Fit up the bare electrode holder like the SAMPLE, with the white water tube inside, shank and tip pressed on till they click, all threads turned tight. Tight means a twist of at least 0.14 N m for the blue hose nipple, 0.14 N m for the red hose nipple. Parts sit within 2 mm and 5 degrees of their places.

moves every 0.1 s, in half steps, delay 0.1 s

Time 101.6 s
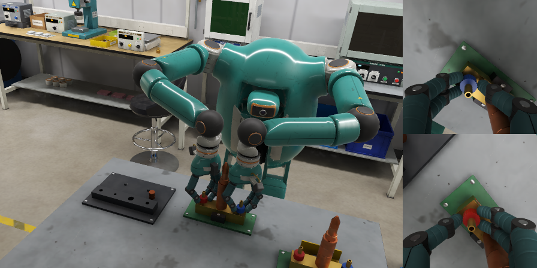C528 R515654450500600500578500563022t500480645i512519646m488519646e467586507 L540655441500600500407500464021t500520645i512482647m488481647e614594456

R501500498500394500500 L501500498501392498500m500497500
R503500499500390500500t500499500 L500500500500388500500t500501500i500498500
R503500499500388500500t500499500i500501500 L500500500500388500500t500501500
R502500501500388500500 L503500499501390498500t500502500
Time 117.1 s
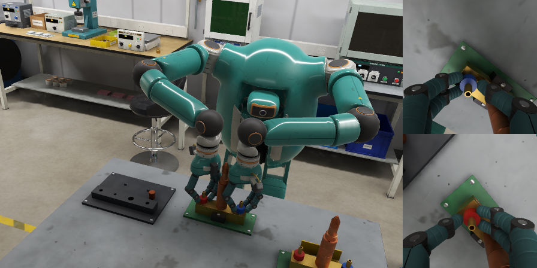C528 R514654450500600500582500557020t500482645i512518647m488519646e467586507 L540655441500600500404500471020t500519645i512482646m488482647e614594456

R500502500500410500500m500502500 L500500500500410500500i500498500m500497500
R500502500500392500500 L501502498500394500500t500502500i500499500
R503500499500388500500t500499500i500502500 L501500498500390500500t500502500i500499500m500498500
R503498499500388500500t500498500i500503500m500501500e503494499 L500500500501388498500
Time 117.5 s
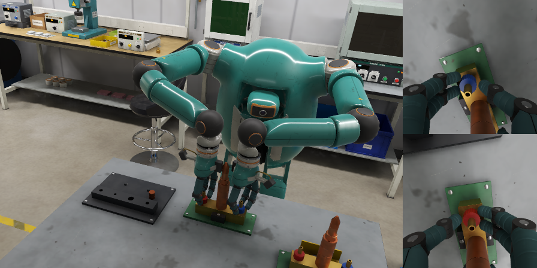C528 R515654449500600500521500598023t500480645i512519647m488521646e467587507 L541655441500600500450500413026t500522645i512479646m488479647e614595456

R502500501502390501500t500498501 L502500501501388498500
R500500500502390501500t500498501 L503500499500388500500t500501500
R502502501503396499500 L503500499500396500500
R500498500500432500500t500499500 L502498501500434500500
